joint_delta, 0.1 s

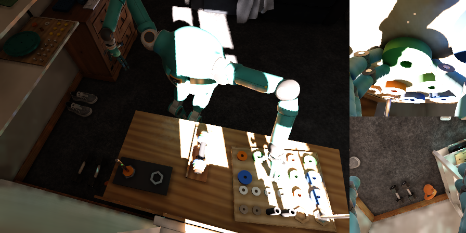R joints 86 147 -76 144 110 -67 -73, 225 -435 190, 0 -1 -100, 0 100 -1, 126, tips 0 -75 146, 12 74 147, -12 74 147. L joints 25 118 -65 95 72 -23 22, 274 753 29, 10 46 -88, -99 8 -7, 54, tips 0 36 145, 12 -38 147, -12 -32 146. Torso joints 402. Base. Camera 775 450 1181, -37 -30 -88, -56 83 -4

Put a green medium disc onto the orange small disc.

Rt500500500i500500500m500500500 L500499501499504498495485t500474493i500525495m500516497 B500500500
